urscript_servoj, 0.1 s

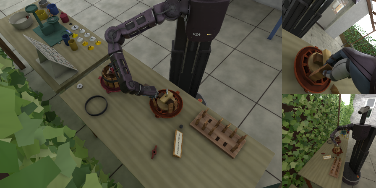R joints 42 71 -74 95 127 -63 -115, 336 -246 162, 5 23 -97, -37 91 20, 4, tips 13 31 104, 20 48 105, 6 47 105, -9 36 47, -18 35 42. Torso joints 808. Base. Camera 916 -205 1082, -54 -10 -83, -9 99 -7
servoj([0.7344, 1.2387, -1.2980, 1.6562, 2.2134, -1.0988, -2.0071])
rq_move(243)
set_thumb([0.013, 0.031, 0.104])
set_index([0.020, 0.048, 0.105])
set_middle([0.006, 0.047, 0.105])
set_ring([-0.009, 0.036, 0.047])
set_little([-0.018, 0.035, 0.042])
set_torso([0.808])
set_base([0.000, 0.000, 0.0000])

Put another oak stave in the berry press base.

servoj([0.7246, 1.2451, -1.2979, 1.6512, 2.2182, -1.0977, -2.0238])
rq_move(255)
set_thumb([0.014, 0.045, 0.099])
set_index([0.018, 0.041, 0.103])
set_middle([0.005, 0.040, 0.101])
set_ring([-0.009, 0.036, 0.046])
set_little([-0.018, 0.035, 0.043])
